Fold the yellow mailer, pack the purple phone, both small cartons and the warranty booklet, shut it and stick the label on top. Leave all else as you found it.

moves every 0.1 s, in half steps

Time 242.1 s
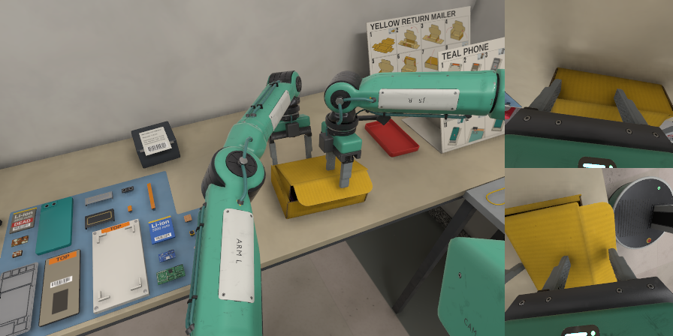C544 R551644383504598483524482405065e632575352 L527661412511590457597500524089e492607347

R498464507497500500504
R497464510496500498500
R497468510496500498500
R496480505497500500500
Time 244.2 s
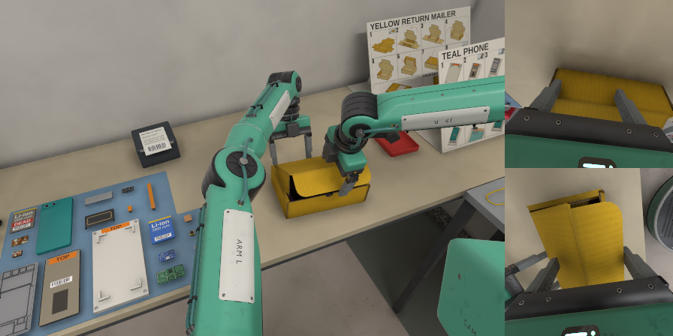C544 R550647387494597522524522405102e638567347 L527661412511590457597500524089e492607347

R495506516
R498502507503500500500
hold
hold
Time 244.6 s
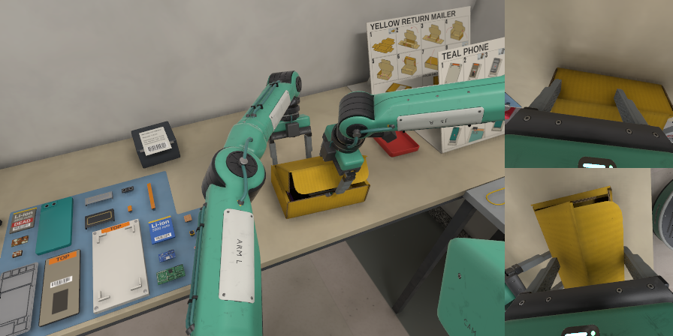C544 R549648389494597523524524406102e637568348 L527661412511590457597500524089e492607347

R497502512506500501490
R492508526512500503471
R489510536518500504500
R491514532518500504490
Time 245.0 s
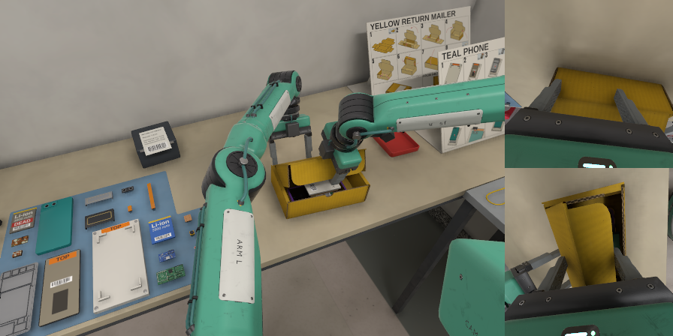C544 R548648394492594532523533408074e637568348 L527661412511590457597500524089e492607347

R491508534519500506490
R490498530519500506479
R493492518515500504500
hold
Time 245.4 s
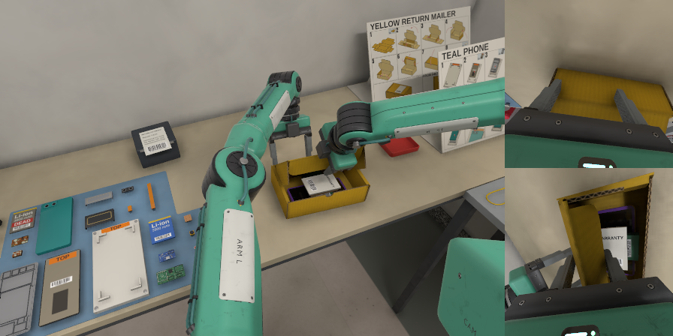C544 R546649400489589543522545413048e636568348 L527661412511590457597500525089e492607347

hold
hold
hold
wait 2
R500498497500500500525
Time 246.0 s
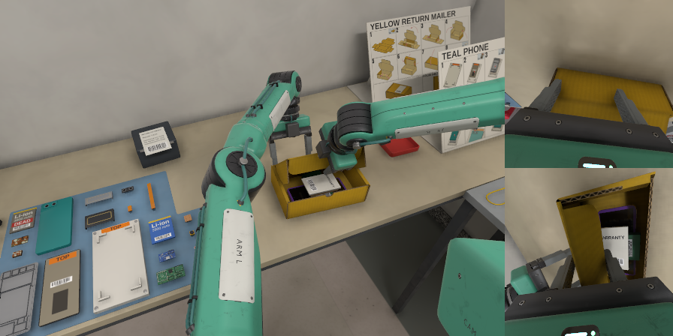C544 R546649400489589544522545414048e636567348 L527661412511590457597500525089e492607347

R503502488490500497500
R505506474479500496540e496508505
R508502461475500494522
R510490453475500494504
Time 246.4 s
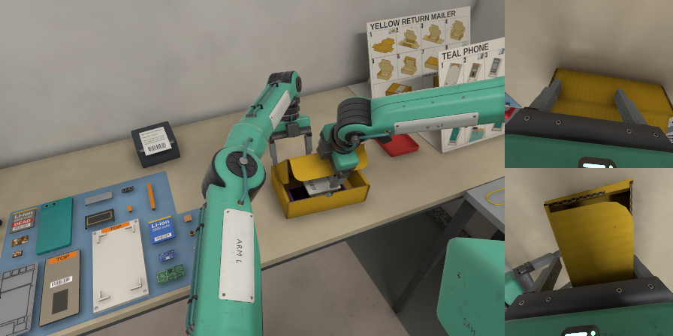C544 R547650396491594533523534409095e636568348 L527661412511590457597500524089e492607347

R512480446478500494500
R513474445481500494489
R510462457481500494500
R505454474481500494500
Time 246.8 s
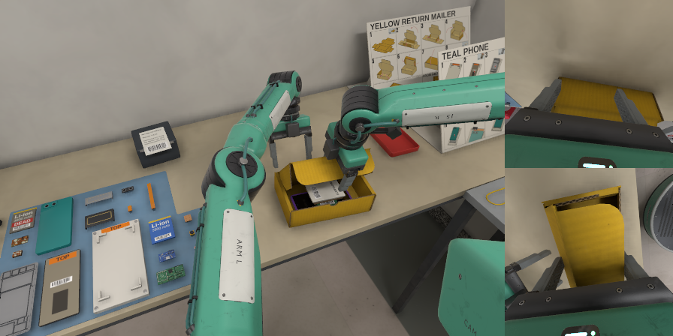C544 R550643385496598517524518405087e638566346 L527661412511590457597500524089e492607347

R500466487488500497497
hold
R500496497
hold
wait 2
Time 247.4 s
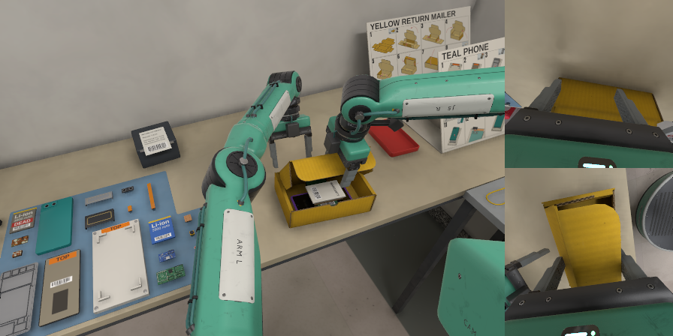C544 R550640384496599514524514404084e638566346 L527661412511590457597500524089e492607347

R499498498500500500503
hold
R498498501
R498500501
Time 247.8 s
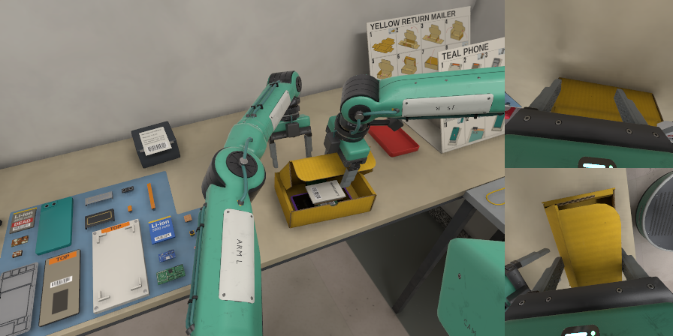C544 R550640385496599514524514404087e638566346 L527661412511590457597500524089e492607347

hold
hold
hold
R502498486494500499510 L502498486
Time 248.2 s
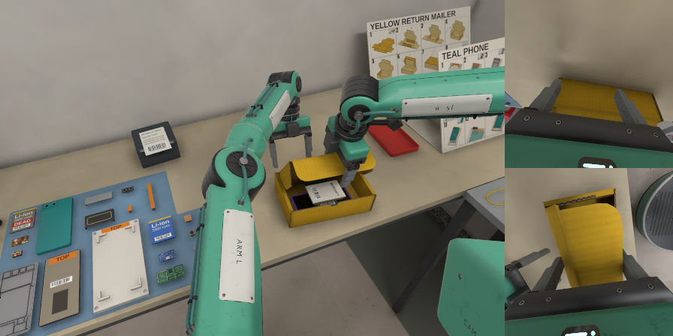C544 R550640385497599513524514404087e638566346 L527661412511590457597500524089e492607347

R505496476489502498518 L506500478500502500500
R505496474484502495500 L505498474
R504496475480502493500e486506508 L506496475
R503496478472502493500e482512513 L505496476
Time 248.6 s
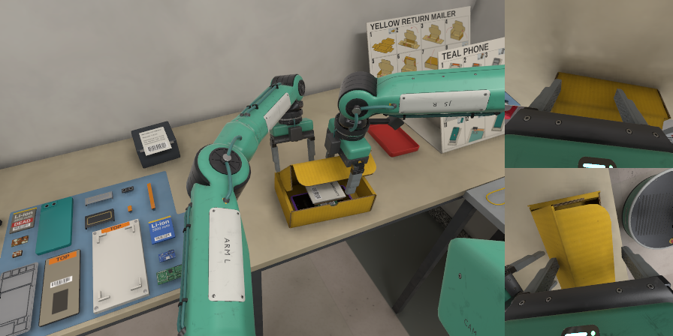C544 R551640380500600501523500403105e638567347 L529661407510590457597500523089e485604346

R502494483470500493492e480520517 L505498476500502500500
R501496492470500493500e476528521 L502500483
R499498498475500494483
R499504506494500499500
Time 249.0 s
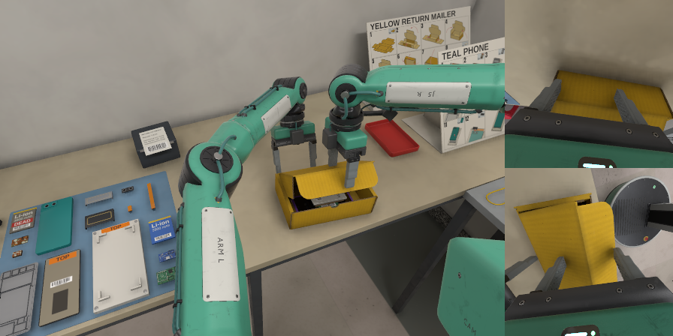C544 R551639379504598481522481404080e634571350 L529661405510590457597500523089e482603346

R497510510512500503500 L500496497
hold
R498502501506500501500
hold
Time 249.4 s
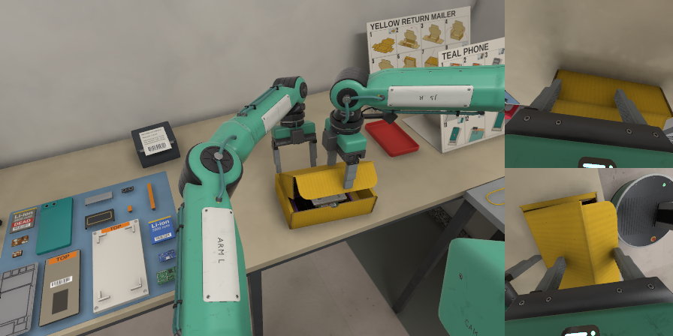C544 R551641380503599488523488403080e634571350 L530661405510590457597500523089e482603346

hold
R500498497
hold
hold
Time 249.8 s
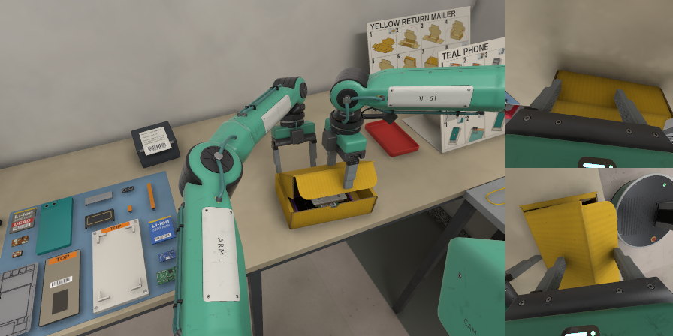C544 R551641380503599488523488403080e634571350 L529661405510590457597500523089e482603346

R499498498
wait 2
R500506497512500503495 L502498493
R500512497525502506489 L503498490
R500512497530502507500e518480484 L503498490500502500500
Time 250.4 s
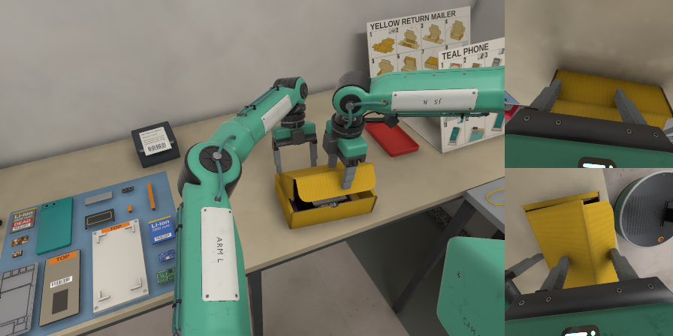C544 R551642380501600496522496403069e636569349 L530661404510590457597500523089e481602345

R498512501530500507492e512478483
R497514502530500507500e510482487
R498514504530500507493
R499514506532500506500
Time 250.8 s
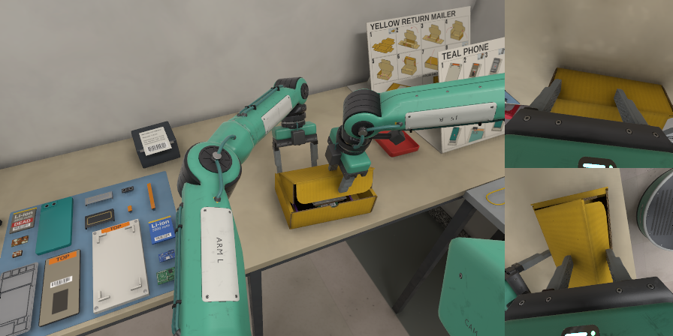C544 R551645381495598518522519404055e639564345 L530661404509590457598500522089e481602345

R500512503529500506500
R498508501518500504500
hold
R500500500
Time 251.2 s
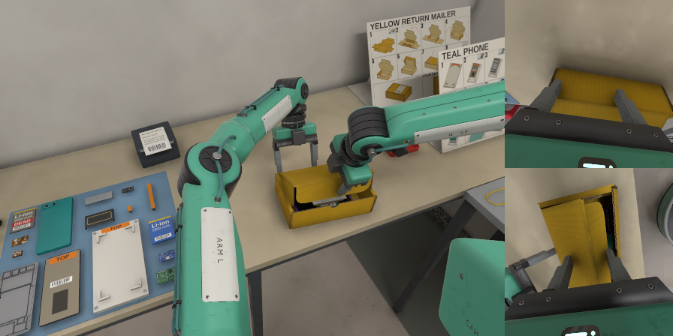C544 R551647381493595531521532408055e640562343 L530661404509590457598500522089e481602345

hold
R500500500503500500500
R500508497508500501500
R501516494511500502500
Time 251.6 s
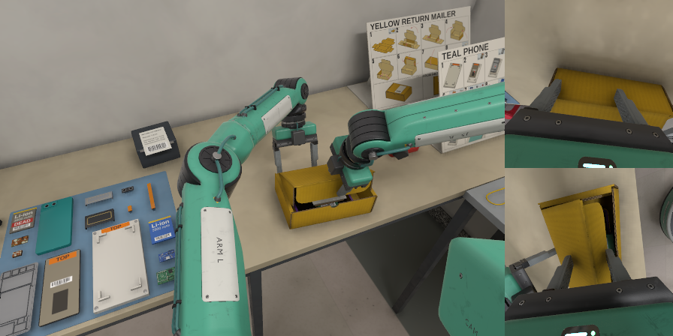C544 R551648381492594534521535409055e640562343 L530661404509590457598500522089e481602345

R501518492500498500500
R500516490488498497497
R500510493488500497500
hold
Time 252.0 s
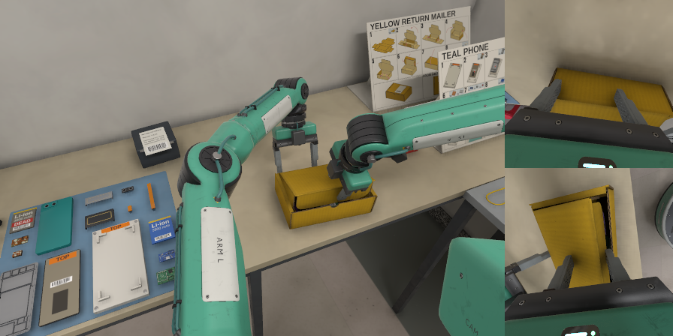C544 R551651380493595530522530407053e640564344 L530661404509590457598500522089e481602345

hold
hold
hold
R502506493485500496505
R502508489470500493509e490526517
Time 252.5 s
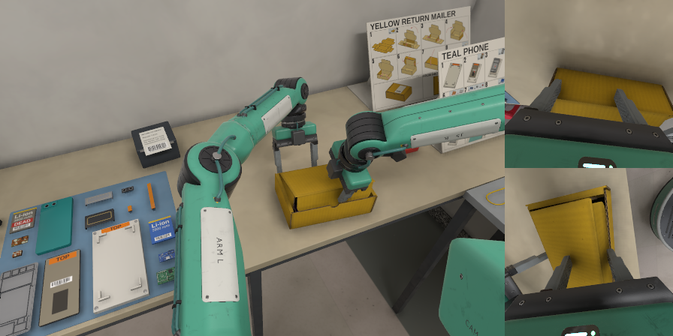C544 R551651379494596526522527406059e640564345 L530661404509590457598500522089e481602345

R502508489461500492500e487532522 Le507498500
R500508487461500492500e482536526
R502510489461500492500e482540529
R501512492464498492500e478538527
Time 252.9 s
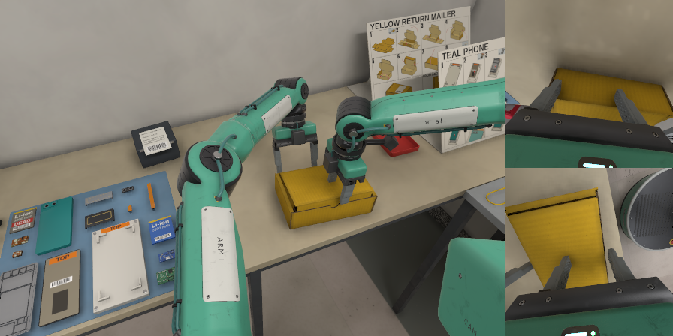C544 R552653378500600497522497403062e637571349 L530661404509590457598500522089e482602345

R501514494474498495500e478534521
R499514496485500496500e485526516
R499510496493500498500
hold
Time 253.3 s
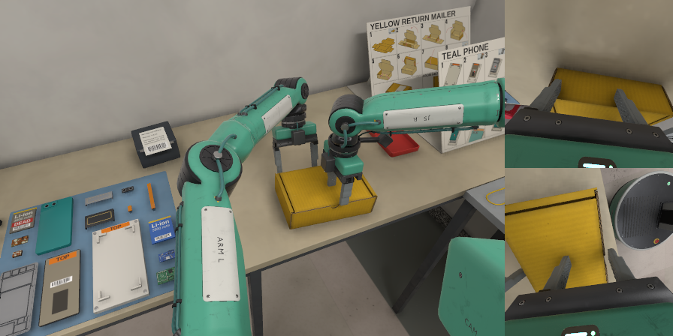C544 R552655377503599488523487403062e634575352 L530661404509590457598500522089e482602345

R500502497497500500500
hold
hold
R500476497 L497480512506500501500
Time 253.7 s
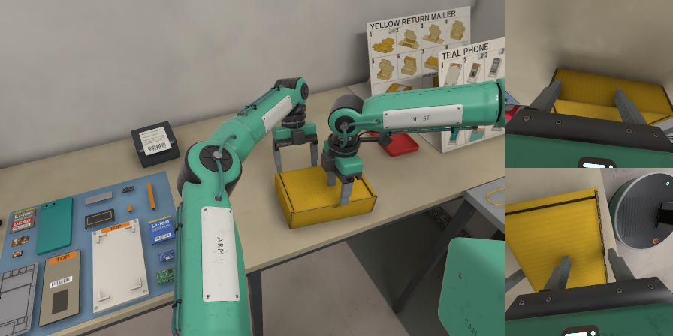C544 R552655377503599487523486404062e634575352 L530661404509590457598500522089e482602345

R500450497500498500497 L492460526512500503500
R498434501501488502500 L489434526515502504500
R498440507501474502495 L480422517514508505492
R495458516503456500500e487498500 L446432508514524512500e496452488
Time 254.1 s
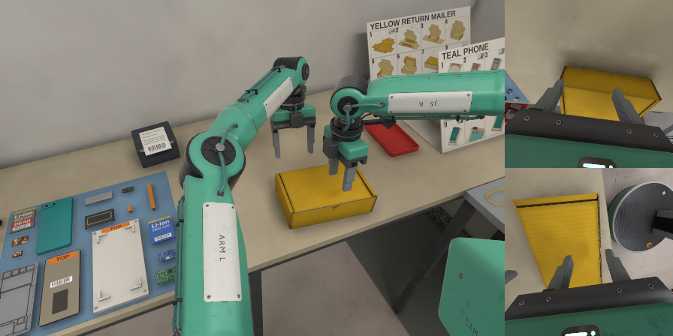C544 R552644378503599488531487406054e635572350 L528650409506593465598501520081e483596344

R494478522504440502494e485508506 L411454502518542521491e467446480
R494490525505432504500e487516510 L388470497522554526500e438442471
R495492526505430504495 L381474495523560528491e422446463
R494490525505432504500 L381474495523560528500e419448459
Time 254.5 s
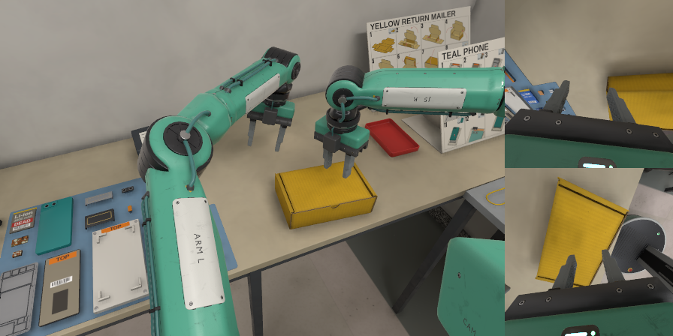C544 R550641385505600494575492434043e633574352 L504642409477596485596519480063e471583338

R492490523504432505495 L382472496523560528491e416452451
R494490525504432505500 L383472498523562528500e415456447
R494490525504432505496 L385472497522562526491e413462441
R494490525502432506500 L386474498522560526500e408472434
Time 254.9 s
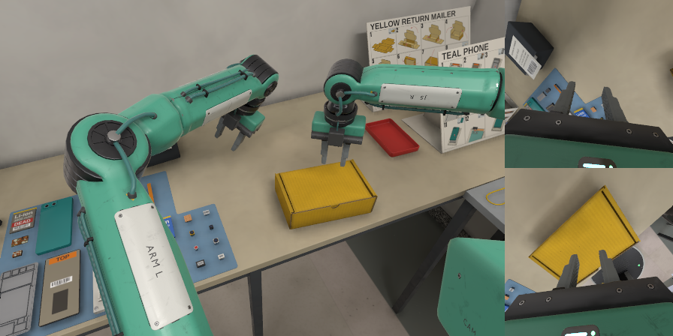C544 R549639389504600498596496471034e633577353 L482637409461591511577539450045e452573326

R494490525502432506496 L387474500524558525494e403486428
R492488529502436506500 L387480503526556521500e395500421
R491488532501444504500 L387486503526554515495e387526417
R493490520501466502500 L386492505527552510500
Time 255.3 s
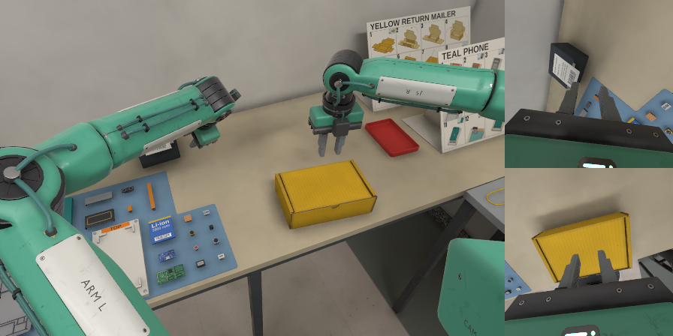C544 R547637396500600500598500520030e632581355 L456633410461579548541561433034e430572309

R498498507500486500500 L385496507526550505496
L386500505527548502500e397580407
L395500504524544502500e413588415
L432500503516528501500e450558447
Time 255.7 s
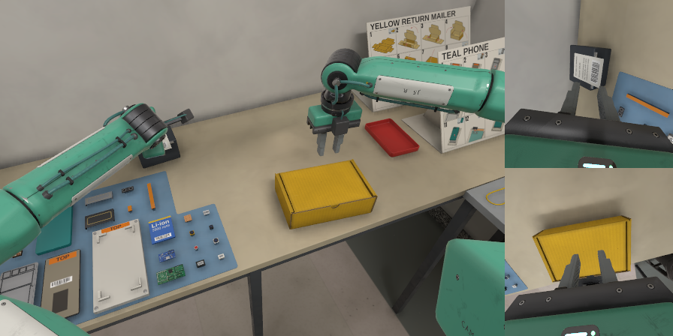C544 R546637397500600500597500523030e631581355 L433634411479568571518574435030e408587289

L476496501507512500500
hold
hold
hold
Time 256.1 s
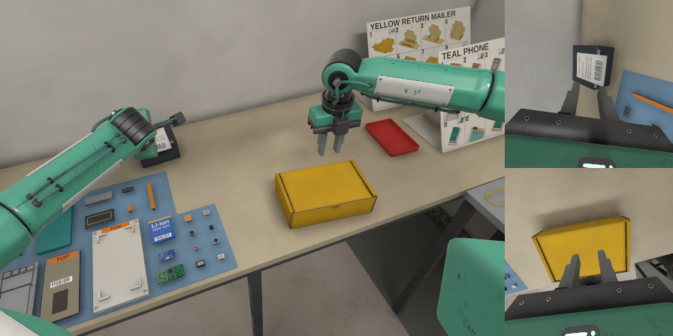C544 R547637397500600499597500522030e631581355 L432633412482567572517575435030e406590286

hold
L503498500
R503496498
hold
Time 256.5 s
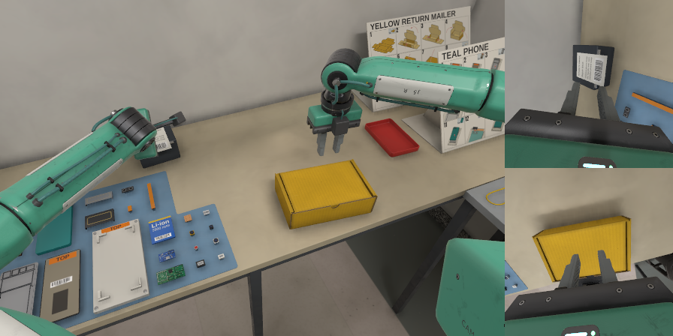C544 R547637397500600500597500522030e631581355 L432634412482567572517575435030e406590286

hold
hold
L501524502522498506500
L502550506543498510500
L502564506551500512500
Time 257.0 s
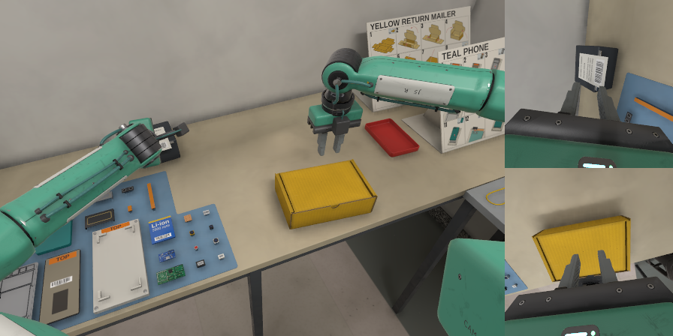C544 R547636397500600500597500522030e631581355 L432639413478555581514584447030e404595285

L504560505553502510500
L506554508550500510500
L502550516543500508500
L500538527529502506500
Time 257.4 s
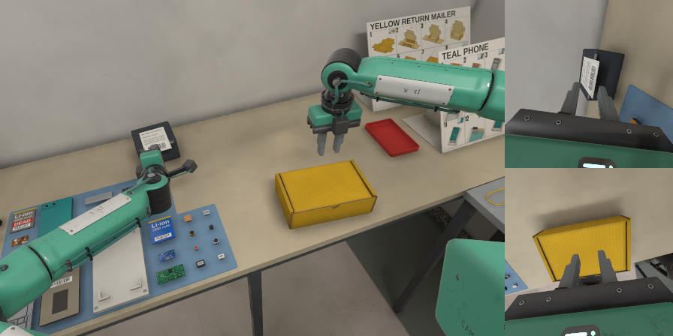C544 R547636397500600500597500522030e631581355 L432650415476523594509597478030e402611285

L495524536515502504500
L493510538e515506534
L494502535
L495498524500498500485
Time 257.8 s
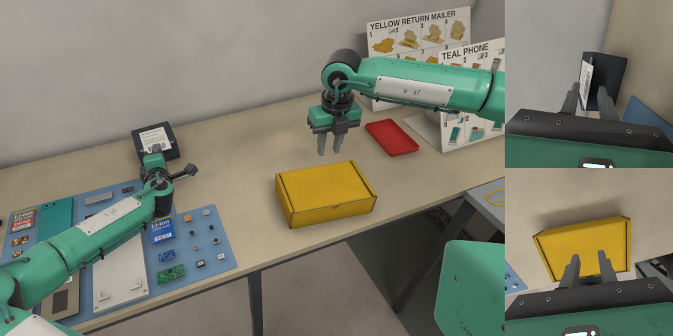C544 R547637397500600500597500522030e631582355 L431655422477517596507599485030e404615291

hold
L500498500
hold
L502496499500500500485
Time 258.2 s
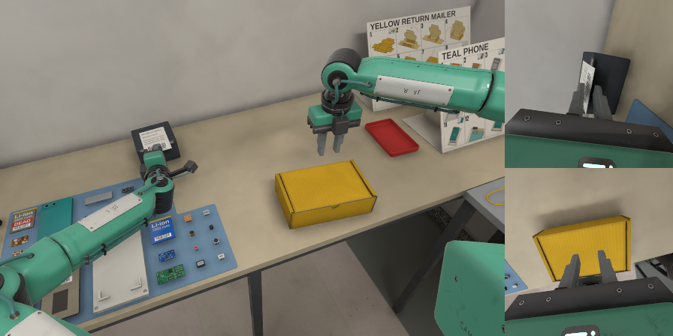C544 R547636397500600500597500522030e631581355 L430655424476517596507599484015e405615293

hold
hold
hold
R502500499
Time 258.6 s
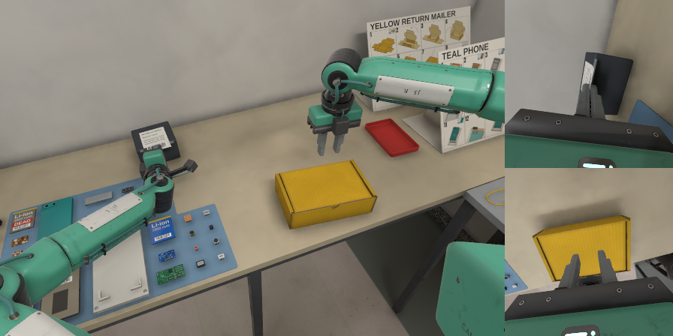C544 R547636397500600500597500522030e631582355 L430653424476516596507599486000e405615293

hold
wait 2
L502492496
L504476495
L504458492
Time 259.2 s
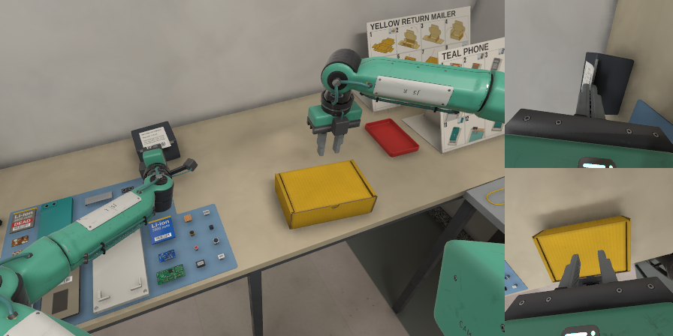C544 R547637397500600499597500522030e631582355 L430652424476517596507599485000e404614292

L504450489
L506440488
L513436488e498470491
L540448480498502501500e502474499
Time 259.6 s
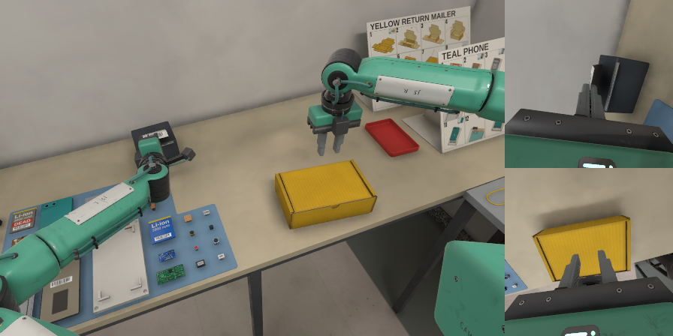C544 R547637397500600500597500522030e631581355 L431641422476517596508598484000e403609289

L573470470498504501500e505480506
L601488461500506500500e509488516
L616496458500506500500
L622500456497506500500
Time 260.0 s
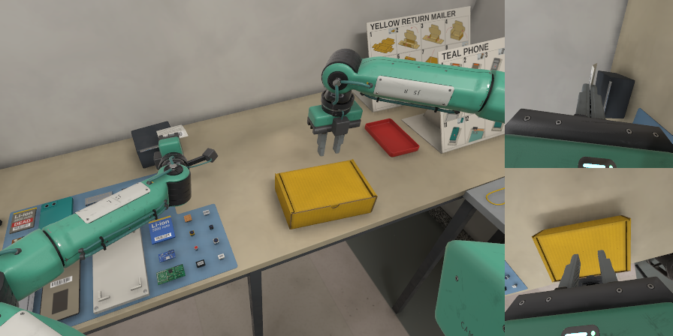C544 R547637397500600499597500522030e631582355 L450637415479518596507598483000e405606291

L622500456497506500500e522494543
L622502456500506500500e533490553
L622502456500506500500e535488556
L624504455497506500500e543494563
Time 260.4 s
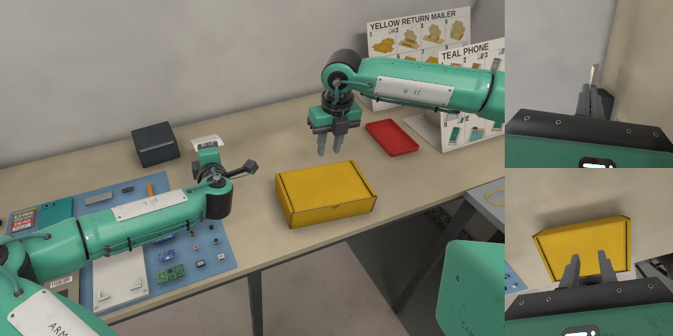C544 R547637397500600499597500522030e631582355 L475638406484519597506598482000e410604301

L622502456497506500500e548494567
L622502456500506500500e557496572
L622500456500506500500e563494573
L625500456499506498500e572494576
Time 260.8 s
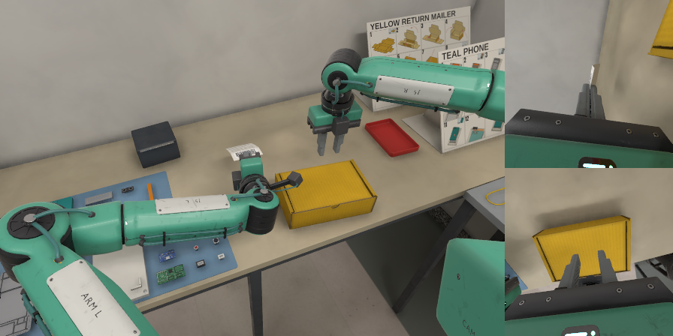C544 R547637397500600500597500522030e631581355 L500638397488520597506598481000e422603315

L622502456497506500500e585496576
L622504456497506500500e591500574
L621502454500506500500e599502571
L622502453500506500500e603508567
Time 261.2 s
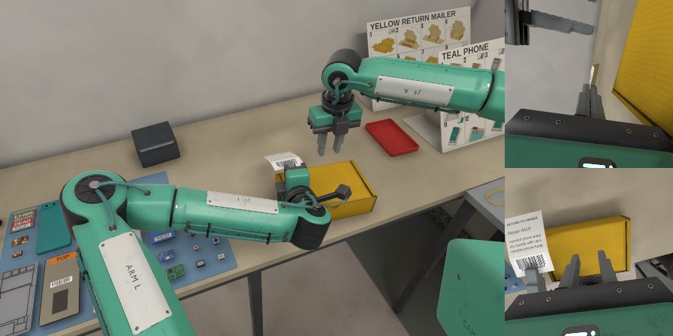C544 R547637397500600500597500522030e631581355 L525639388492521597505598479000e440602330

L622502456500506500500e611508561
L620512460497504500500e619514555
R502500499 L614518465e616520548
L570514477500502500500
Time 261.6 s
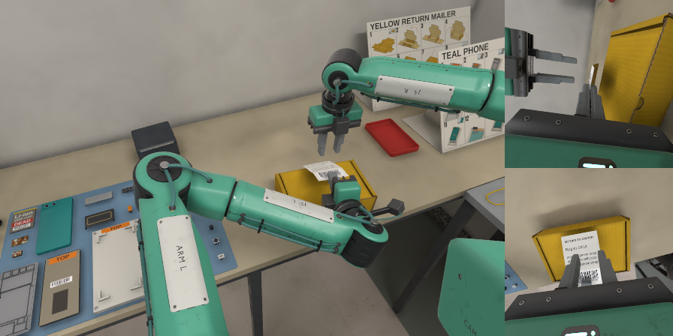C544 R547637397500600500597500522030e631581355 L550641380495523597505597478000e465604342

L526504491
hold
hold
hold
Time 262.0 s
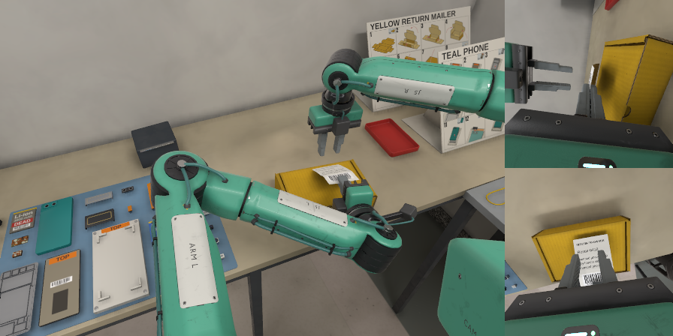C544 R547637397500600500597500522030e631581355 L553642379495522597505597478000e468605343

hold
L499510496
R500502497 L499520496
R500522497 L499526496
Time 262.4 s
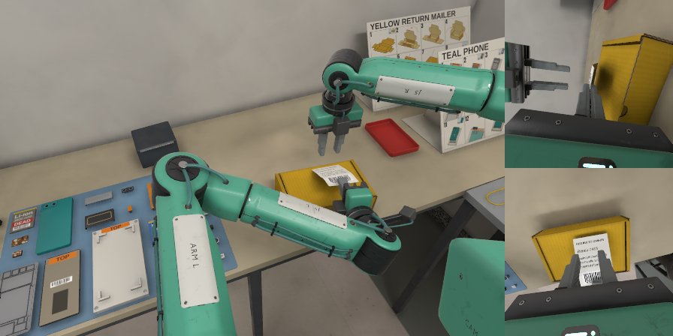C544 R547637397500600500597500522030e631581355 L553644378496522597505597478000e469607344

R502542499 L500526497500498500500
R502554499 L500526497
R503554498 L499524496
R503554498 L499514496
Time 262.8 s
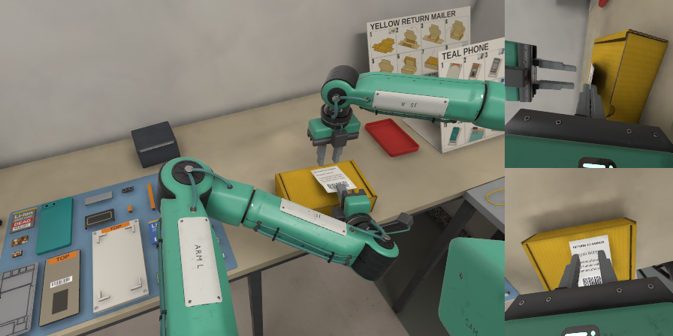C544 R548646397500600499597500522030e632586357 L553649378495522597505597478000e470611344

R503550498 L500504497
R502538499501498502500
R499526498 L499498498500500500510
R500514497 L499498498500500500509
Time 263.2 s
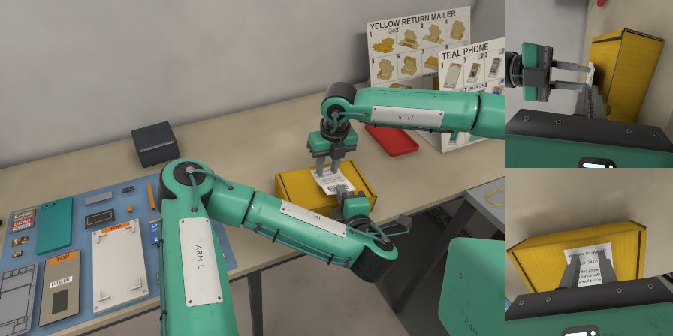C544 R548656397499600500597501523030e633591358 L553651378495522597505597478010e470611344

L499496496500500500504
L500496490
L500494480
L501490462e511492502
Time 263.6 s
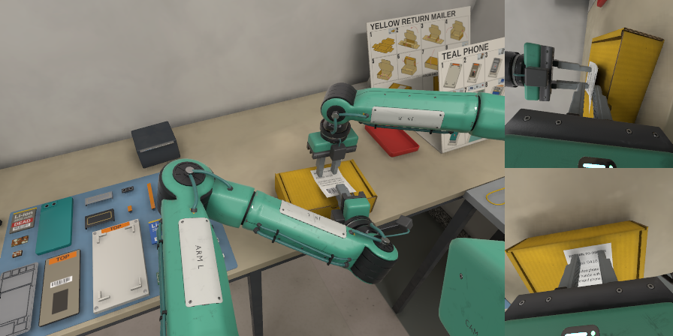C544 R548656397500600500597500523030e633591358 L553650377495522597505597478014e470611344

R499502498 L503486450500500500511
R501490494 L504478439
R502476486 L504472432500500500525e525488504
R507472470e511480492 L505468436e540442500
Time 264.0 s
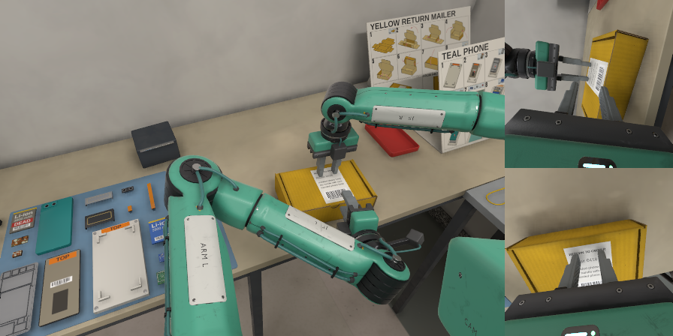C544 R548654396500600500597500523030e634590358 L553646365495522597505597478046e474609345

R511484454 L504472452e542410493
R510502457 L502482473e527432492
R506518471 L498494491500498500500e509474496
R502524486 L497500500
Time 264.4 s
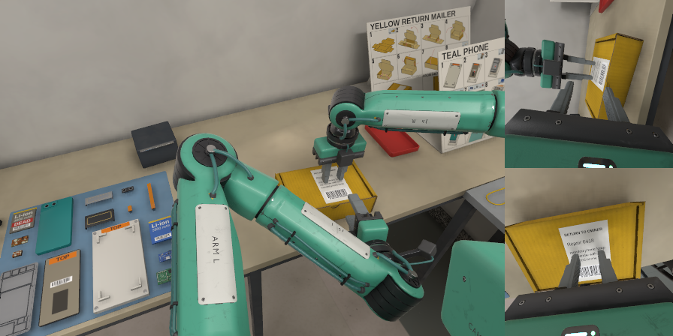C544 R550654388499600500597501523030e638587356 L554643358495522597505597478050e480596344

R500522493
R499510496
R499502496
R500490493
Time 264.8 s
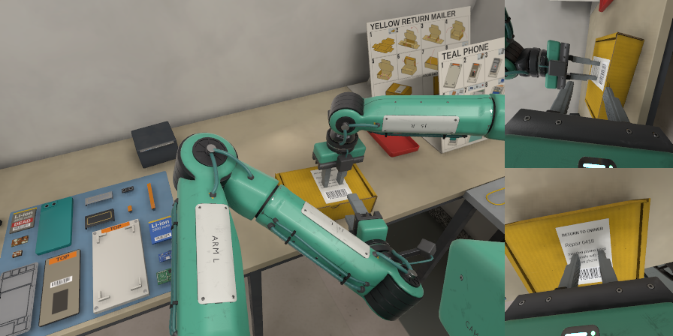C544 R550656388499600500597500523030e638588357 L554643359495522597505597478050e481596344

R502476486
R506474468
R510486453
R509504456
